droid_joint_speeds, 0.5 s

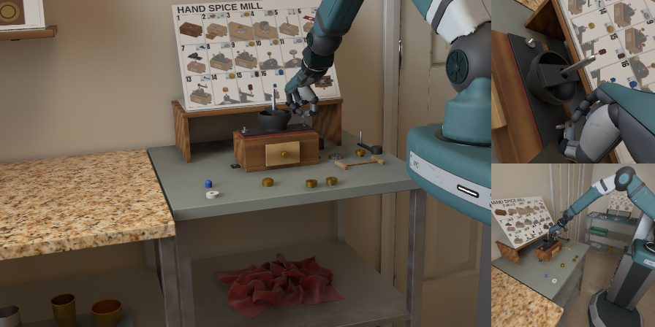R joints 87 46 87 8 -26, 95 -677 951, -26 -11 -96, 40 -92 0, 5, tips 18 32 107, 18 60 108, 6 45 63. Torso joints 672. Base. Camera 605 750 1273, -23 -93 -28, -97 25 -5

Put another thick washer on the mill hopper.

[0.00, 0.03, -0.01, -0.03, 0.00, 1.00, 0.000, 0.000, 0.000, 0.000, 0.000, 0.000, 0.000, 0.000, 0.000, 0.000, 0.000, 0.000, 0.000]
